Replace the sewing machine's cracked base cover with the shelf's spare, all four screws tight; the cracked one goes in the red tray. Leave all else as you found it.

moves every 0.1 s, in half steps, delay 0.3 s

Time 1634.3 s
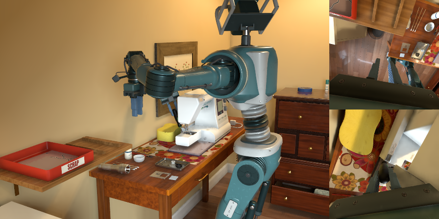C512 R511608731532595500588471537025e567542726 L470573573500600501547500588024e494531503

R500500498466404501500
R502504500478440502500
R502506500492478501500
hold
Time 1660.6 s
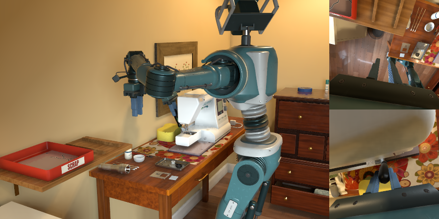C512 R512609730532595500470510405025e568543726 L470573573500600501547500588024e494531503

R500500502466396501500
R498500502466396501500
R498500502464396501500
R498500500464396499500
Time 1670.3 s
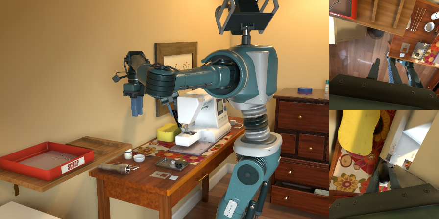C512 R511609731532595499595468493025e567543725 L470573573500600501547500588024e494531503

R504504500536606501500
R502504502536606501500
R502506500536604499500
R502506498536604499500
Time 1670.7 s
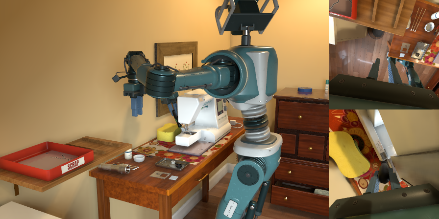C512 R512609731532595499559480422025e568543726 L470573573500600501547500588024e494531503

R502504498538606499500
R502506500536606499500
R502506500536604499500
R502506500536604499500
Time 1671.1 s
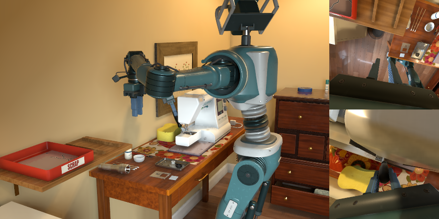C512 R512609730532595499495501400025e568543726 L470573573500600501547500588024e494531503

R500506500538606499500
R500506500538606499500
R500506500538604499500e502494500
R502506500536604501500
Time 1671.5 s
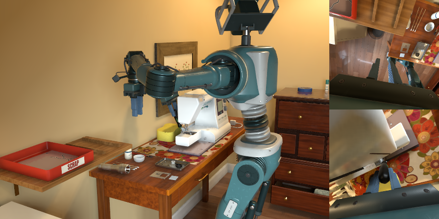C512 R512609730532595499427524436025e568544726 L470573573500600501547500588024e494531503

R500506502536606501500
R500506502536606499500
R500506502536604499500
R500506502536604499500
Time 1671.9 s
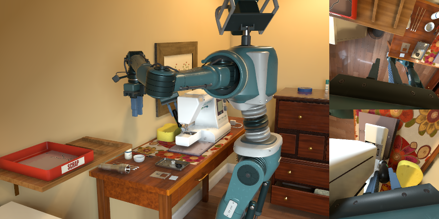C512 R512609730532595499408531524025e567543726 L470573573500600501547500588024e494531503

R500506502536606499500
R500506502534598499500
R502502502522562500500
R502498500506516501500
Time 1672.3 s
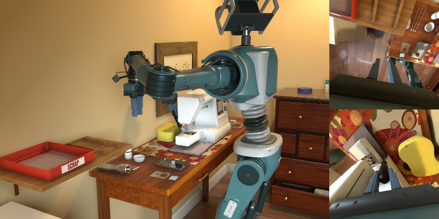C512 R511609730532595499455516588025e567544725 L470573573500600501547500588024e494531503

R502496500488460501500
R500498500472418501500
R500498500466400499500
R500498498466396499500
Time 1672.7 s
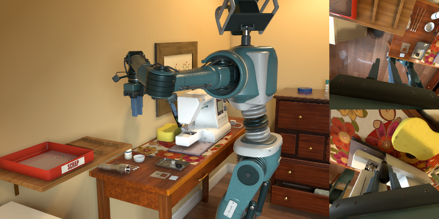C512 R511609730531595499467511594025e568544726 L470573573500600501547500588024e494531503

R502498498466396501500
R502498500464396501500
R500498502464396501500
R500500500464396501500
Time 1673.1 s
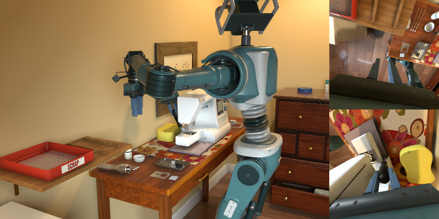C512 R511609730532595499417528549025e567544725 L470573573500600501547500588024e494531503

R500500500466396501500
R502500500466396501500
R502498502464396501500
R500498502464396499500
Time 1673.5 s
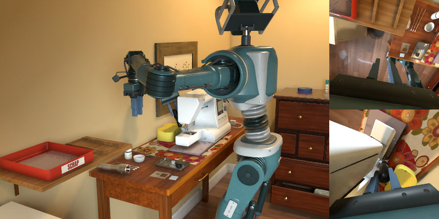C512 R512609730532595499410530469025e568543726 L470573573500600501547500588024e494531503

R500500502464396501500
R500500502466396501500
R500500502466396501500
R498500502464396499500
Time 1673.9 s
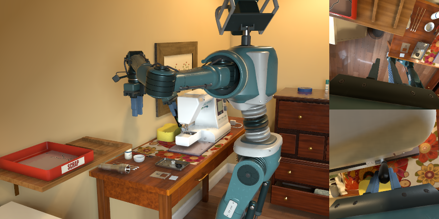C512 R512609730532595499470509405025e568543726 L470573573500600501547500588024e494531503

R498500502464396499500
R500500500466396501500
R500500500466396501500
R498500502464396501500
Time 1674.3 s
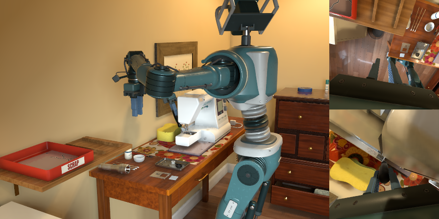C512 R512609731532595499546484413025e567543726 L470573573500600501547500588024e494531503

R498500502464396501500
R498500500464396499500
R498500498464396499500
R498500498464396501500
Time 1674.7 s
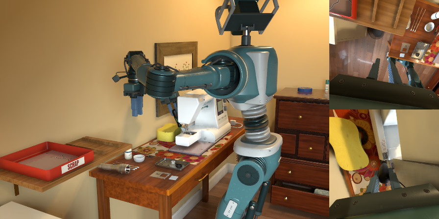C512 R512609731531595499589470467025e568543726 L470573573500600501547500588024e494531503

R500500500464396501500
R500500500464396501500
R498500498464396501500
R498500498468404501500
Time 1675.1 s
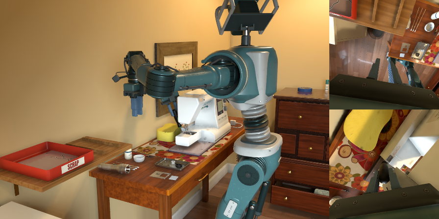C512 R511609731532595499584472547025e567543725 L470573573500600501547500588024e494531503

R500502498480440500500
R502506500492478501500
R502506500
hold
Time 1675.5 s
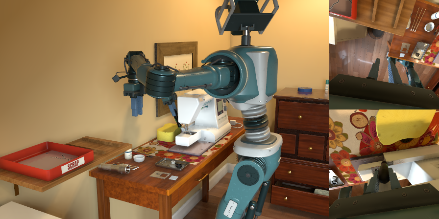C512 R511609730532595499528491596025e567543725 L470573573500600501547500588024e494531503

hold
R502504502516544501500e500494502
R502506502530588499500
R502506502536604499500
R502504502536604499500
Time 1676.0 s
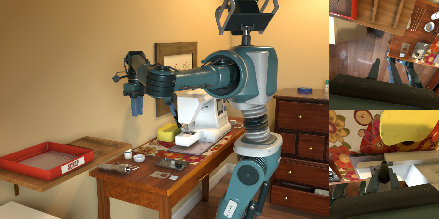C512 R511609730532595499530491595025e567543725 L470573573500600501547500588024e494531503

R502504502536606501500
R504504502536606501500
R504504502536606501500
R502504502536606499500
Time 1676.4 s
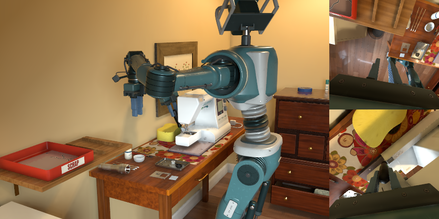C512 R511609731532595499581473553025e567543725 L470573573500600501547500588024e494531503

R502506500536606499500
R502506500538604499500
R504504500538604501500
R504504500538606501500
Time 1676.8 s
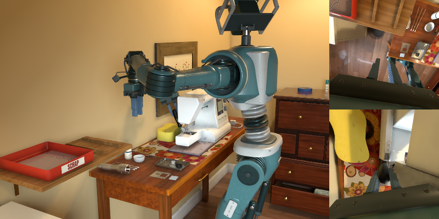C512 R512609731532595499588470463025e567543725 L470573573500600501547500588024e494531503

R502506500536606501500
R502506500536606499500
R502506500536606499500
R502506500536606499500
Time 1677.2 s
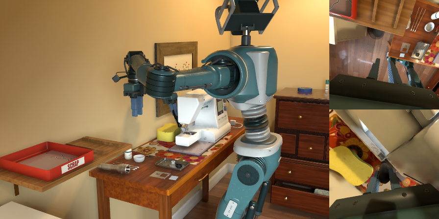C512 R512609731532595499533488406025e568544726 L470573573500600501547500588024e494531503

R502506500536606499500e498498500
R502506498538604499500
R500506500538604499500
R500506500536606499500
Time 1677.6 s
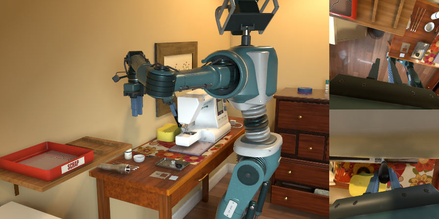C512 R512609730532595499457514411025e568544726 L470573573500600501547500588024e494531503

R500506500536606501500
R502506500538606501500
R500506502536606499500
R500506502536606499500
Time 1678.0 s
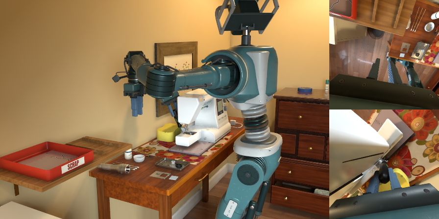C512 R512609730532595499412530463025e567544725 L470573573500600501547500588024e494531503

R500506502536604499500
R502506502536604501500
R502506502538606501500
R500504502534598499500
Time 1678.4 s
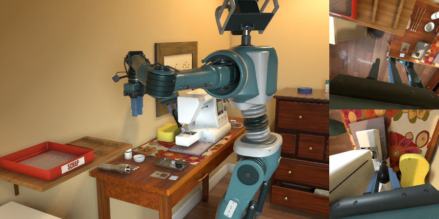C512 R511609730532595499420528553025e567544725 L470573573500600501547500588024e494531503

R500502502522562498500
R500498502506516499500
R502496500486462501500
R502496500472418501500
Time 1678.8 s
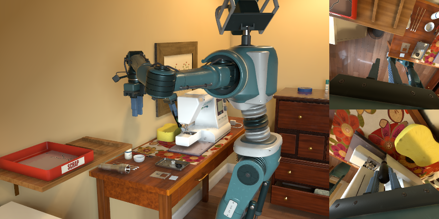C512 R511609730532595499471511595025e567545725 L470573573500600501547500588024e494531503

R500498498466398501500
R500500498466396501500
R502500500466396501500
R502498500464396501500
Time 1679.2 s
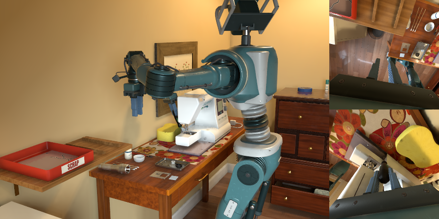C512 R511609730532595499443520580025e568544725 L470573573500600501547500588024e494531503

R500498500464396501500e500490502
R500500500466396501500
R500498500466396499500
R502498502464396499500
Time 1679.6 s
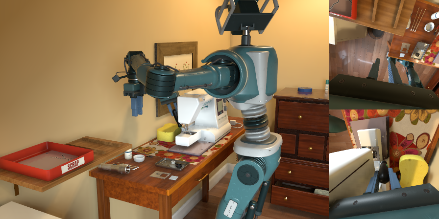C512 R512609730531595499406531509025e568544726 L470573573500600501547500588024e494531503

R502500502464396501500
R502500502464396501500
R500500502466396501500
R500500502466396501500
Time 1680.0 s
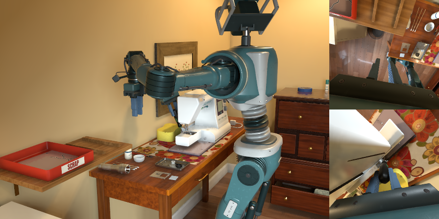C512 R512609730532595499429523433025e568543726 L470573573500600501547500588024e494531503

R500500502466396501500
R498500502464396499500
R498500502466396499500
R498500500466396501500
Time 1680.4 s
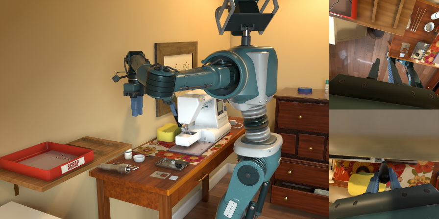C512 R512609730532595499499500400025e568543726 L470573573500600501547500588024e494531503

R500498502464396501500
R500500502464396501500
R498500500464396501500
R498500500466396499500
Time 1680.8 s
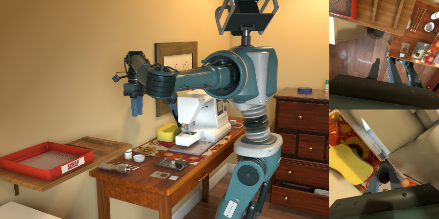C512 R512609731532595500569477431025e568543726 L470573573500600501547500588024e494531503

R498500498466396499500
R498500498464396501500
R498500500464396501500
R500500500464396499500
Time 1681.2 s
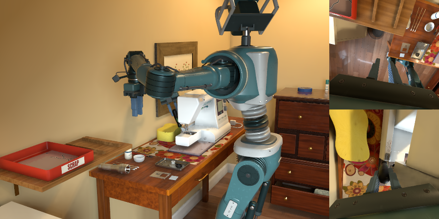C512 R511609731532595500595468507025e567543725 L470573573500600501547500588024e494531503

R500500498464396499500
R500500498466402501500
R500504498480440500500
R502508500492478501500
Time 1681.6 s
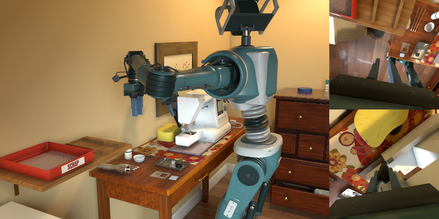C512 R511609731532595499566478572025e567543725 L470573573500600501547500588024e494531503

R502506500498496500500
hold
hold
R502504502516544501500
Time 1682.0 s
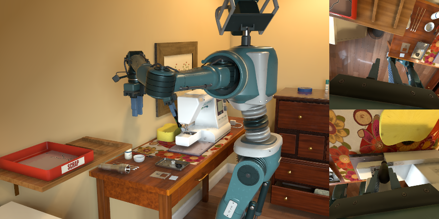C512 R511609730532595499526492596025e567543725 L470573573500600501547500588024e494531503

R502506502530588499500
R502506502536604499500e502494500
R502506502536606499500
R502504502536606501500
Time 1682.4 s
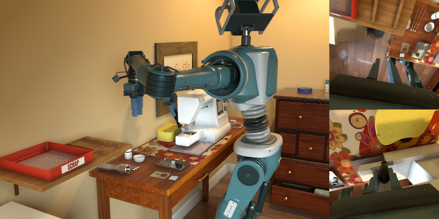C512 R511609731532595499554482582025e567544725 L470573573500600501547500588024e494531503

R502504502536606501500
R504504502536606501500
R504506502536606499500
R502506500538606499500
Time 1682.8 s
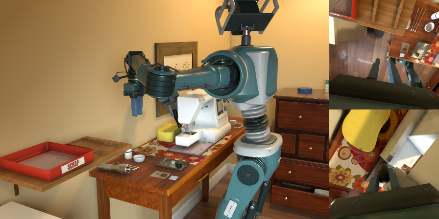C512 R511609731532595499594468514025e567543725 L470573573500600501547500588024e494531503

R502506500538606499500
R504504500536604501500
R504504500536604501500
R502506500536606499500
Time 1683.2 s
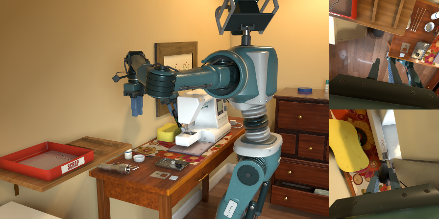C512 R512609731532595499578473444025e567543725 L470573573500600501547500588024e494531503

R502506500538606499500
R502506498538606499500
R502506500536606499500
R502506500536604499500
